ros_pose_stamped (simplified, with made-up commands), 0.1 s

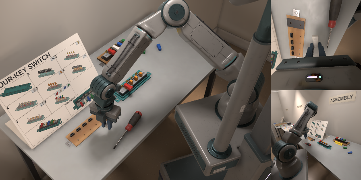R 169 516 70, -1 0 -100, -69 -72 0, 16. Base. Camera -538 646 1076, 63 -22 -75, -32 -95 1
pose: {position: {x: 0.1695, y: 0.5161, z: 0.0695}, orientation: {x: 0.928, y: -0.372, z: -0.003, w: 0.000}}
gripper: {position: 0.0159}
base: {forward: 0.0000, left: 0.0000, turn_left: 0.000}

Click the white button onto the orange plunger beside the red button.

pose: {position: {x: 0.2119, y: 0.4835, z: 0.0763}, orientation: {x: 0.834, y: -0.551, z: 0.002, w: 0.001}}
gripper: {position: 0.0000}
